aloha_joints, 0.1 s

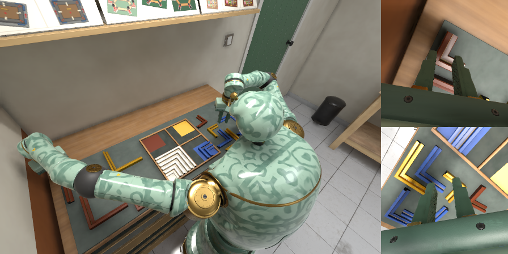R joints 117 37 -73 128 -110 127 87, 350 -126 201, 1 1 -100, 60 80 1, 24. L joints -63 129 51 36 142 -83 19, 609 605 69, 21 6 -98, 26 -96 0, 24. Torso joints 243. Base. Camera -29 414 773, 53 -46 -71, -60 -80 7
[-1.100, 2.246, 0.893, 0.634, 2.486, -1.444, 0.326, 0.22, 2.040, 0.650, -1.283, 2.238, -1.915, 2.212, 1.524, 0.22, 0.243, 0.000, 0.000, 0.000]

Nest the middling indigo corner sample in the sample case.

[-1.162, 2.320, 0.780, 0.454, 2.728, -1.464, -0.011, 0.22, 2.052, 0.756, -1.253, 2.275, -1.904, 2.278, 1.534, 0.22, 0.244, 0.000, 0.000, 0.000]
